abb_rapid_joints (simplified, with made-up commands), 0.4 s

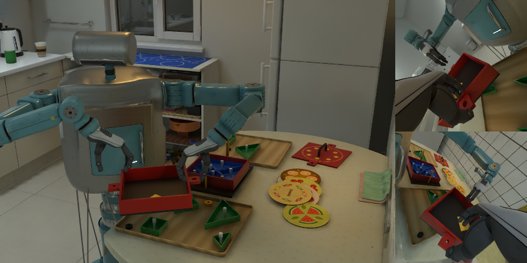R joints 96 39 -70 118 94 -70 2, 420 -50 1023, 0 -1 -100, 22 98 -1, 62, tips 15 9 125, 24 85 125, 6 85 125. L joints 105 59 -94 102 129 -64 -71, 472 192 975, 11 -14 -98, 22 97 -11, 37, tips 16 -20 124, 24 -73 126, 6 -73 126. Torso joints 246. Base. Camera 1712 -187 1614, -89 28 -35, 31 95 -1
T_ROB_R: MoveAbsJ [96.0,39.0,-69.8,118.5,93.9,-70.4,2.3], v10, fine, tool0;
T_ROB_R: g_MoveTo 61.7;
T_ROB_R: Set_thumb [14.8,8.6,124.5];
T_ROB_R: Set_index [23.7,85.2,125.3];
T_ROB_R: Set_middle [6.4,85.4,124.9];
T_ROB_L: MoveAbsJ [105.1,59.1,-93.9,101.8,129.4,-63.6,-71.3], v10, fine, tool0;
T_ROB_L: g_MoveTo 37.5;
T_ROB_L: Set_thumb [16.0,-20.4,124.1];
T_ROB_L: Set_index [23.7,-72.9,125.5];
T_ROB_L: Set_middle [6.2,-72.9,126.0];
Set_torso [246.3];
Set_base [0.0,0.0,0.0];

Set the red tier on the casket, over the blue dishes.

T_ROB_R: MoveAbsJ [96.0,39.1,-69.8,118.6,93.9,-70.4,2.3], v100, fine, tool0;
T_ROB_R: g_MoveTo 61.8;
T_ROB_R: Set_thumb [14.8,8.4,124.5];
T_ROB_R: Set_index [23.6,85.4,125.3];
T_ROB_R: Set_middle [6.4,85.6,124.9];
T_ROB_L: MoveAbsJ [104.9,59.3,-93.7,101.8,130.1,-63.5,-71.7], v150, fine, tool0;
T_ROB_L: g_MoveTo 22.7;
T_ROB_L: Set_thumb [19.1,-51.4,115.1];
T_ROB_L: Set_index [21.8,-55.8,121.1];
T_ROB_L: Set_middle [5.8,-56.1,119.0];
Set_base [-5.0,1.3,4.4];
